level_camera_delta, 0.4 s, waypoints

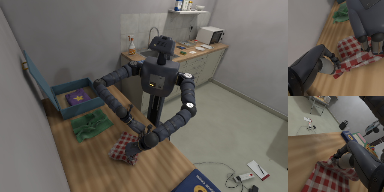R 48 788 567, 17 98 -7, 92 -19 -35, 0, tips 13 43 124, 21 47 124, 5 54 127, -12 47 122, -27 49 109. L 0 787 425, 6 100 -1, 99 -6 -15, 0, tips 16 -37 125, 21 -49 125, 8 -49 125, -12 -47 122, -28 -49 109. Base. Camera 1690, 5 62 78, 100 -9 0

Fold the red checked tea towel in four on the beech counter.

R501501500500500500500t509541474i497479488m500485491r500500500l500501500 L500500500499500499500t506457474i498523487m497510494r500500500l500499500 B499500500
